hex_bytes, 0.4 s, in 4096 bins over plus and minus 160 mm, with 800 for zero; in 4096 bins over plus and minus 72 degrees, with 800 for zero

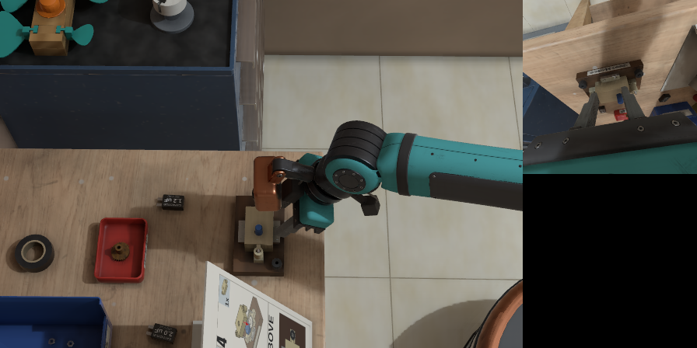R 12 1286 589, -47 88 0, 0 0 -100, 41. Camera 1363, -2 89 46, 100 2 0

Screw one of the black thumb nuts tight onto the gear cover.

7D26AD7DB7AF97071AC63
